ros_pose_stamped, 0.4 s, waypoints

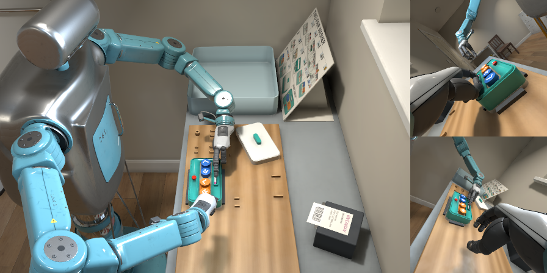R 431 -214 130, 0 25 -97, 41 88 22, 33, tips 15 23 125, 24 71 125, 6 71 125. L 468 49 52, 0 -43 -90, -1 90 -43, 0, tips 33 -78 95, 29 -111 121, 5 -40 64. Base. Camera 513 -891 1067, -7 73 -68, 100 5 -5
right_pose: {position: {x: 0.4306, y: -0.2136, z: 0.1303}, orientation: {x: -0.211, y: -0.970, z: -0.121, w: 0.026}}
right_gripper: {position: 0.0335}
right_thumb: {thumb_x: 0.0152, thumb_y: 0.0225, thumb_z: 0.1246}
right_index: {index_x: 0.0240, index_y: 0.0713, index_z: 0.1251}
right_middle: {middle_x: 0.0061, middle_y: 0.0707, middle_z: 0.1251}
left_pose: {position: {x: 0.4680, y: 0.0493, z: 0.0523}, orientation: {x: -0.004, y: 0.976, z: -0.218, w: 0.001}}
left_gripper: {position: 0.0000}
left_thumb: {thumb_x: 0.0331, thumb_y: -0.0782, thumb_z: 0.0950}
left_index: {index_x: 0.0287, index_y: -0.1112, index_z: 0.1211}
left_middle: {middle_x: 0.0054, middle_y: -0.0401, middle_z: 0.0640}
base: {forward: 0.0000, left: 0.0000, turn_left: 0.000}

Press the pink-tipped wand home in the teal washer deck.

right_pose: {position: {x: 0.4310, y: -0.2136, z: 0.1303}, orientation: {x: -0.212, y: -0.969, z: -0.122, w: 0.026}}
right_thumb: {thumb_x: 0.0154, thumb_y: 0.0228, thumb_z: 0.1246}
right_index: {index_x: 0.0239, index_y: 0.0711, index_z: 0.1250}
right_middle: {middle_x: 0.0062, middle_y: 0.0703, middle_z: 0.1251}
left_pose: {position: {x: 0.4682, y: 0.0535, z: 0.0505}, orientation: {x: -0.004, y: 0.977, z: -0.214, w: 0.000}}
left_index: {index_x: 0.0282, index_y: -0.1062, index_z: 0.1224}
left_middle: {middle_x: 0.0054, middle_y: -0.0401, middle_z: 0.0641}
base: {forward: 0.0000, left: -0.0001, turn_left: 0.000}
